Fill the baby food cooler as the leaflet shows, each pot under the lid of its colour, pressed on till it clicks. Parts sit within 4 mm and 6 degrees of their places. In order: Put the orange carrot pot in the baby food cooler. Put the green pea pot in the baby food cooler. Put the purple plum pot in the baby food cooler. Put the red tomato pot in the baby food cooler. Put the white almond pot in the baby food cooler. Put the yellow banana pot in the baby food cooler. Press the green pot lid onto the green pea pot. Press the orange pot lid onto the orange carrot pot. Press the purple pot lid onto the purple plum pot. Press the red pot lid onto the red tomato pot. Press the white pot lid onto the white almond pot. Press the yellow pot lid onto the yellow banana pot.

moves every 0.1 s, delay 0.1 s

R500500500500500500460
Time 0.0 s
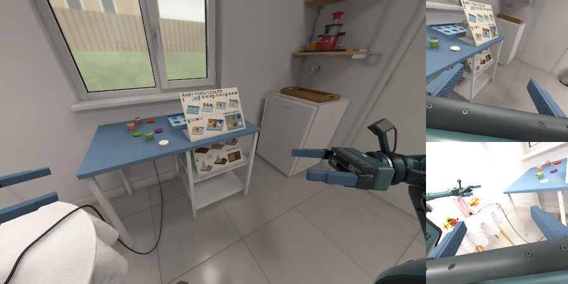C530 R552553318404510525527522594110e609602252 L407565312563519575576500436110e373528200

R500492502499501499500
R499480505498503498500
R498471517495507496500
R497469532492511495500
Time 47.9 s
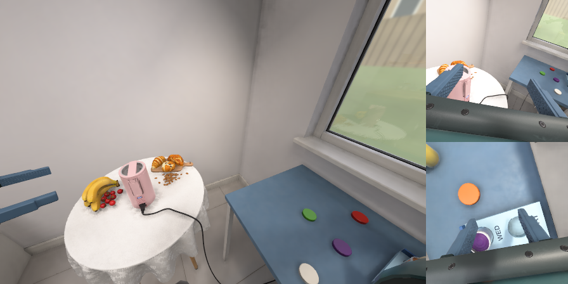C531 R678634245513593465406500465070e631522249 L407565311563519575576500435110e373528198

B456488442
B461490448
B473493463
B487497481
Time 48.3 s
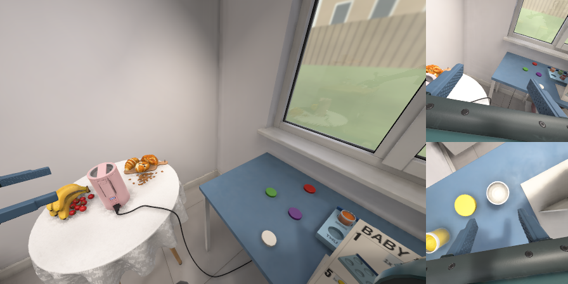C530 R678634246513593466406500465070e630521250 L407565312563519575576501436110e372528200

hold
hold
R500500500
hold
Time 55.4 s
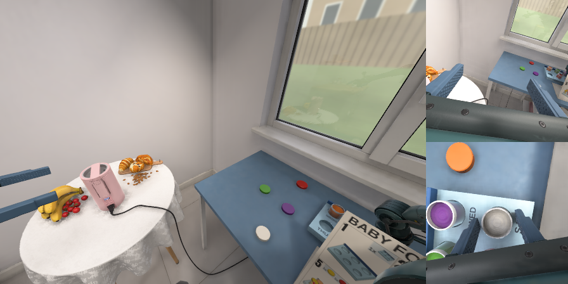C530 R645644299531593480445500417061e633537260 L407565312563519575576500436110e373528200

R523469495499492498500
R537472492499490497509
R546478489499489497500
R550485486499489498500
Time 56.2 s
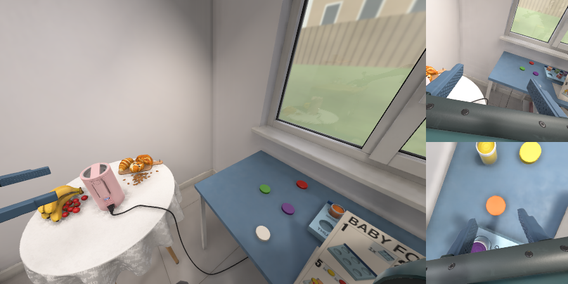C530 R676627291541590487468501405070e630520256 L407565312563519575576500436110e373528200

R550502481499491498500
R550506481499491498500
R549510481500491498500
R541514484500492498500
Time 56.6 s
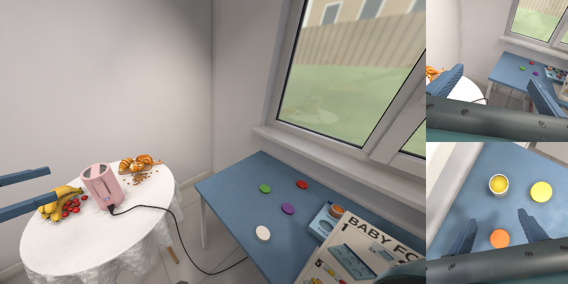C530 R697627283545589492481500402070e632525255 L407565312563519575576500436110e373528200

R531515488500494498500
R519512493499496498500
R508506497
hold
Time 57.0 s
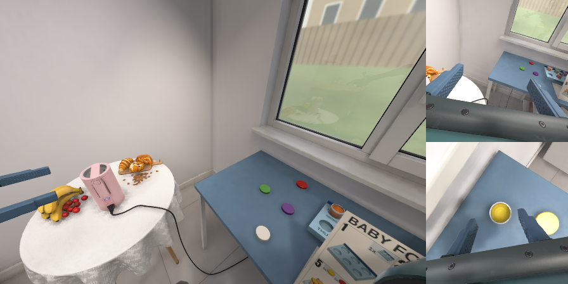C530 R711633277548588495490500400070e634535255 L407565312563519575576500436110e373528200

hold
R501507499
R504514498
R505522498
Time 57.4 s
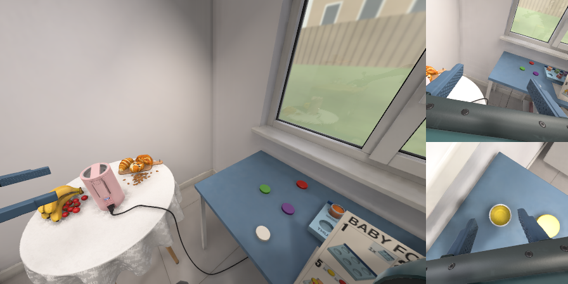C530 R712634277548587495491500400070e634537256 L407565312563519575576500436110e373528200

R505525498501501500500
R504523498
R503518499500500500460
R501511499500500500460
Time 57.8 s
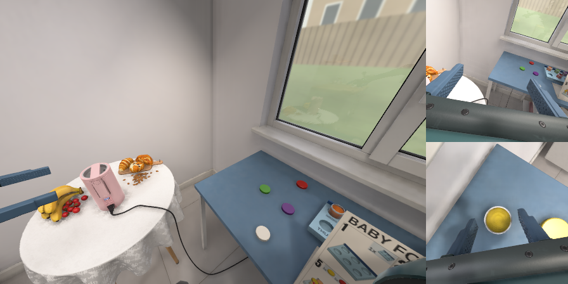C530 R714644276548588496490501401070e634547259 L407565312563519575576500436110e373528200

R500506499500500500460
R500502499500500500460
R500500500500500500460
R500500500500500500490
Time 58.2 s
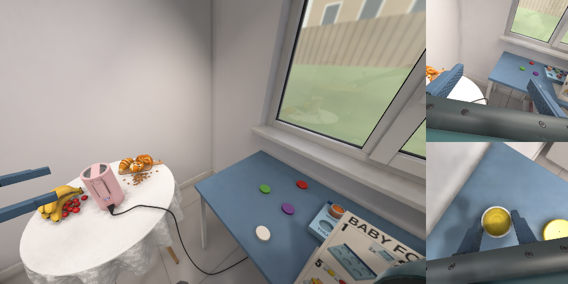C530 R714647276548588496490500400047e633550260 L407565312563519575576500436110e373528200

R500500500500500500490
R500500500500500500490
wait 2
R500490501500499500500
R499480501500497500500
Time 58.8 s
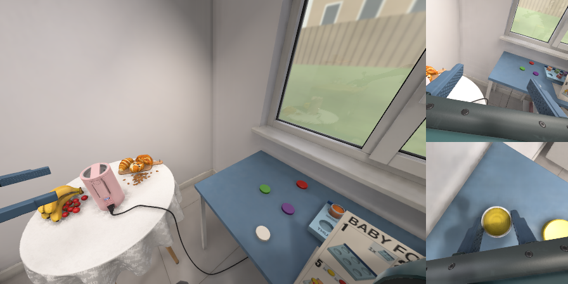C530 R714647276548588496490500400047e633550260 L407565312563519575576500436110e373528200

R496474503500491500500
R491475507500484500500
R487478510500481500500
R483482511500481500500e499473482
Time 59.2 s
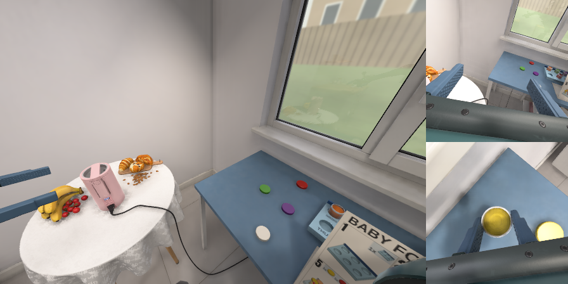C530 R712636278549587503507500400047e634539256 L407565312563519575577500436110e373528200

R481486512500481500500e498477483
R479489513501481500500
R478491514500481501500
R476492514500480501500
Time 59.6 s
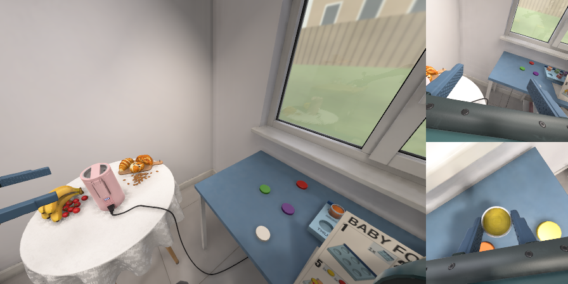C530 R703631283546587517534500406047e633529250 L407565312563519575577500436110e373528200

R475493514501480500500
R475494514501481500500
R474495515500481500500
R473496515500481500500
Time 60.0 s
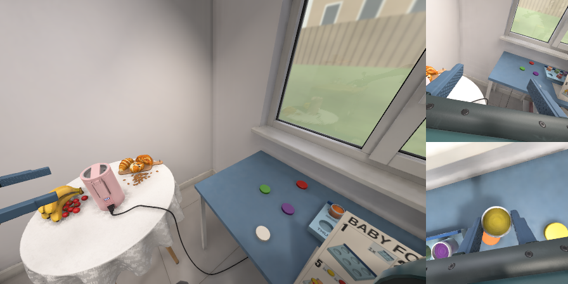C530 R693628289539587529560500420047e632524243 L407565312563519575576500436110e373528200

R472496516500481500500
R471497516500480501500
R471498516500480501500
R471498515501481500500
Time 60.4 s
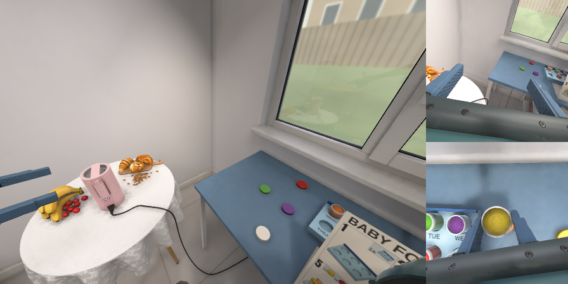C530 R681627296529588538580500440047e632524236 L407565312563519575576500436110e373528200

R470498516501481500500
R469499516500481500500
R468499516500480500500
R468499516500480500500
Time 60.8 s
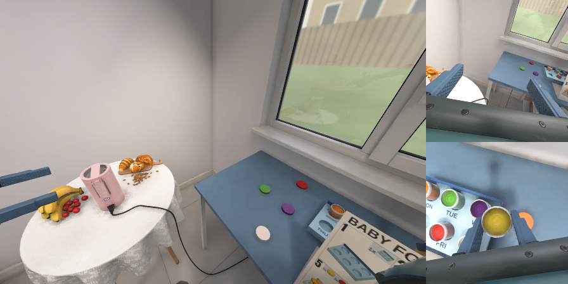C530 R668627302518587545594499465047e632526231 L407565312563519575576500436110e373528200

R467500516500481501500
R467500516500481501500e501512494
R466500516501481500500
R466500516501480500500
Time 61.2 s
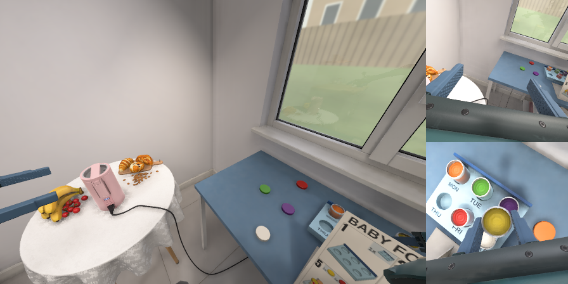C530 R654627309504588548600500493047e632530229 L407565312563519575576500436110e373528200

R465501517500480500500
R463501517500481500500
R462501517500481500500
R462501517500481501500
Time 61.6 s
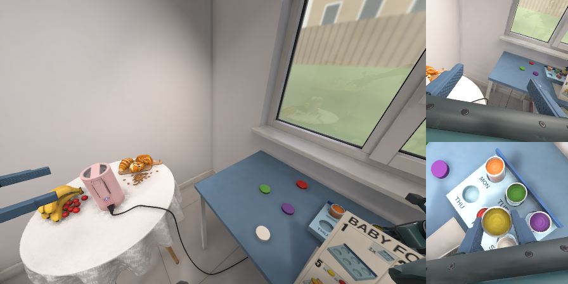C530 R639627316490588547598499522047e633533231 L407565312563519575576500436110e373528200

R466500516500484501500
R473500513500489500500
R485500506500494500500
R495500502
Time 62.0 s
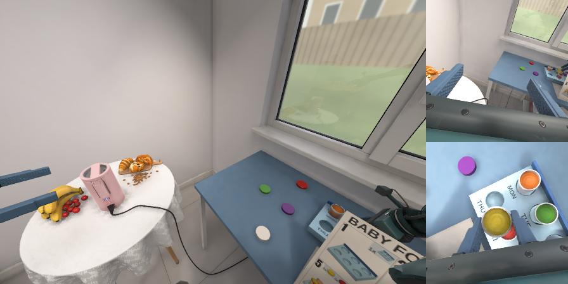C530 R626628322480588544591500541047e634536237 L407565312563519575577500436110e373528200

hold
hold
R496504509
R492508518
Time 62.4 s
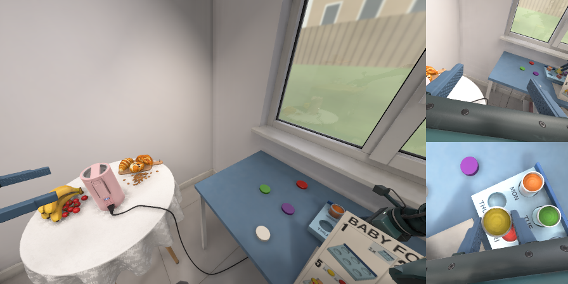C530 R625628323480588544591500542047e634536237 L407565312563519575576500436110e373528200

R489512524
R489515524
R492519517
R495520510
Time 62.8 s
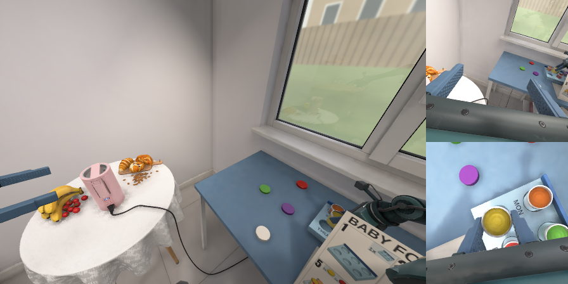C530 R621633333480587544591500542047e635539247 L407565312563519575576500436110e373528200

R498521503
R500520501
R500517500
R501513500
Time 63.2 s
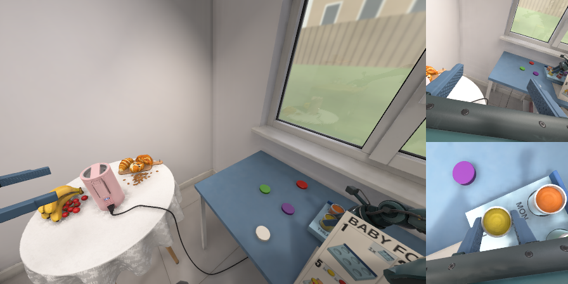C530 R620642334479587544591500542047e634543254 L407565312563519575576500436110e373528200

R501508500
hold
hold
hold
R501501500500500500514
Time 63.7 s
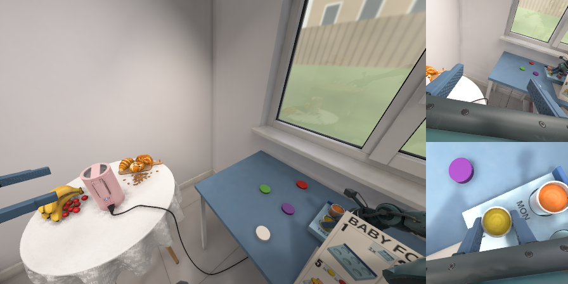C530 R620645334480587544591500542047e634544257 L407565312563519575576500436110e373528200

hold
hold
R499500500
R499494501
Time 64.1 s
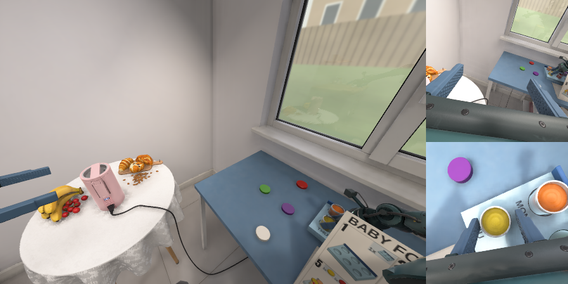C530 R620645334480587544591500542061e634544256 L407565312563519575576500436110e373528200

R500483502499501500500
R502477514498504499500
R504480533497507499500
R500488548496509499516
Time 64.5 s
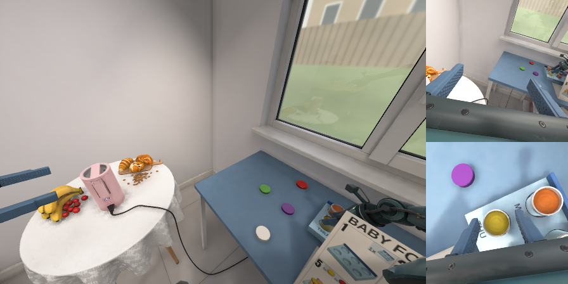C530 R621639337481588543592500540061e634543255 L407565312563519575576500436110e373528200

R495494554495510499500
R486499553494511499500e486516547
R477502549495512499500e481514549
R468503545495511498500
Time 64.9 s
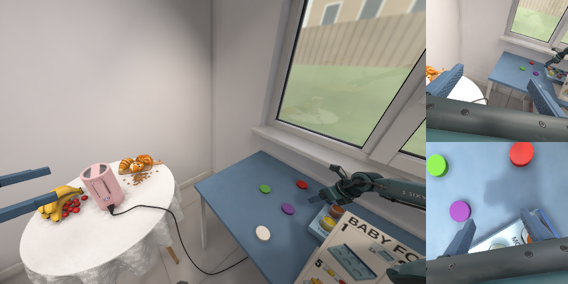C530 R618636357488591539597502526077e630550271 L407565312563519575577500436110e373528200

R460507535495511498500
R453506528496510498500
R449506521496510499500
R447506517496509499500
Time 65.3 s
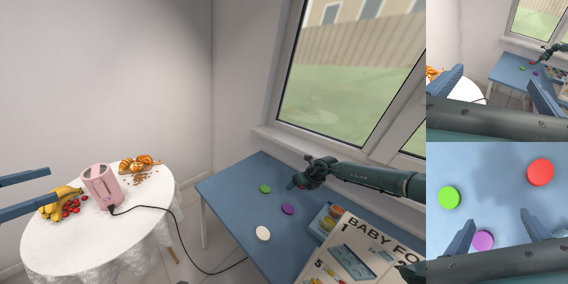C530 R602638374495594534599501510077e620555289 L407565312563519575577500436110e373528200

R447506514496508499500
R452504513496507499500
R463502514497506499500
R477501511
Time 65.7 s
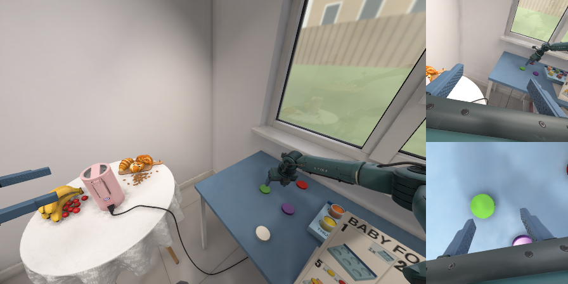C530 R580641380500596529600500498077e608558302 L407565312563519575577500436110e373528200

R490501505500501500500
hold
hold
hold
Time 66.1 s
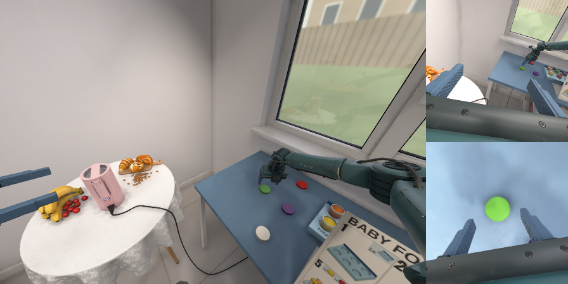C530 R574641383502596528600500495077e603559306 L407565312563519575576500436110e373528200

R501507503
R501516506
R500524508500501501500
R500528508
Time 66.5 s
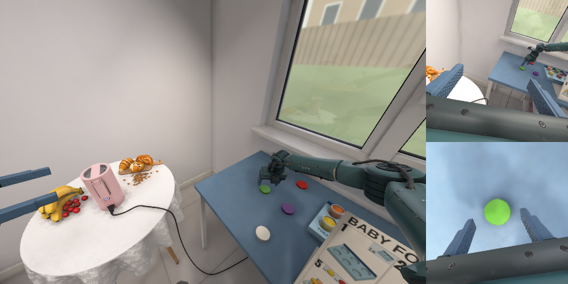C530 R574645385502596527600500495077e601561307 L407565312563519575576500436110e373528200

R500526505
R500521502500500500460
R501513501500500500460
R500506500500500500460
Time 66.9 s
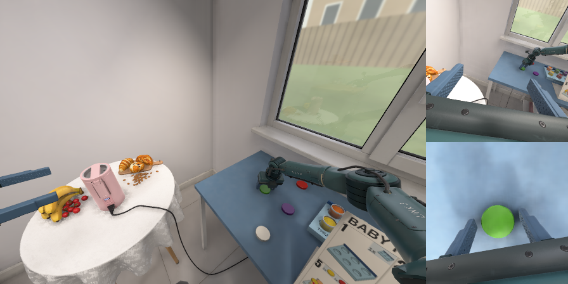C530 R574655387501596527600501494068e595567309 L407565312563519575576500436110e373528200

R500501500500500500460
R500501500500500500460
R500501500500500500490
R500501500500500500490
R500501500500499500490
hold
